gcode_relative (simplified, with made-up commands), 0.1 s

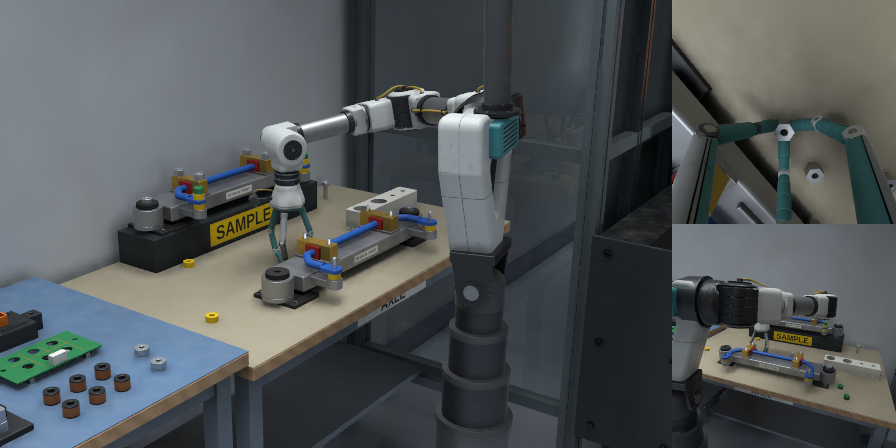R 522 -151 835, 0 0 -100, 26 -97 0, 18, tips 0 -15 199, 13 8 200, -13 8 199. Base. Camera -466 1726 1648, 40 -86 -32, -91 -42 0

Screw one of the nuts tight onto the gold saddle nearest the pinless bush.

G91 G1 X-0.4 Y0.2 Z8.2 A0.0 B0.0 C0.0 S2.9
